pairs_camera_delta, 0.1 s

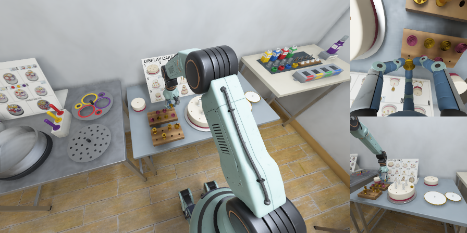R -24 -75 847, 0 57 82, -100 -8 6, 20, tips 0 -17 147, 17 10 146, -16 10 147. Base. Camera 745, 0 -57 -82

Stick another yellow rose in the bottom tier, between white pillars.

position x=+28 y=+6 z=-37 rotation rx=-0.3 ry=+0.5 rz=+0.7 grip=-15 thumb thumb_x=+0 thumb_y=+9 thumb_z=-4 index index_x=-9 index_y=-6 index_z=-4 middle middle_x=+12 middle_y=-8 middle_z=-6 | base forward=+0 left=+0 turn_left=+0.0
